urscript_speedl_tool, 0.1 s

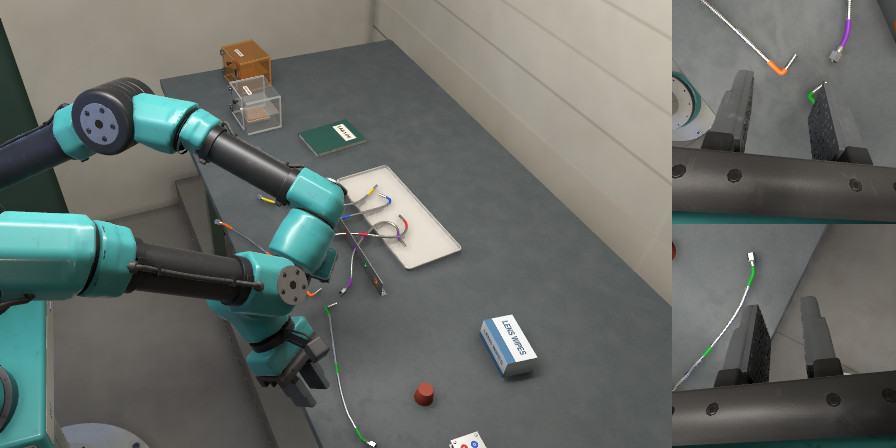R -8 802 492, 51 79 -34, -52 -3 -85, 26. L -14 846 779, 8 86 51, 95 9 -30, 44. Camera 953, 3 69 73, 100 -4 0

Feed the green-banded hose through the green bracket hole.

speedl(in_tool([-0.017, 0.089, -0.105, 0.45, 0.20, -0.69]), a=5) # right
rq_move(184) # right
speedl(in_tool([-0.109, 0.092, -0.029, 0.25, 0.31, -0.74]), a=5) # left
rq_move(135) # left
